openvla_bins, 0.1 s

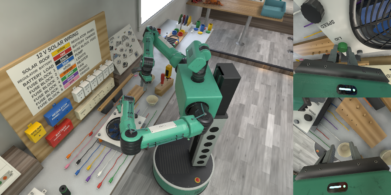R -25 -76 1434, -16 75 64, -42 -64 65, 42. L -170 96 1423, -25 35 90, -86 35 -37, 27. Base. Camera 1160, 1 -71 -70

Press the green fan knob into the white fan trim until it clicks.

128 128 128 128 128 128 98 128 128 128 128 128 128 38 128 128 128
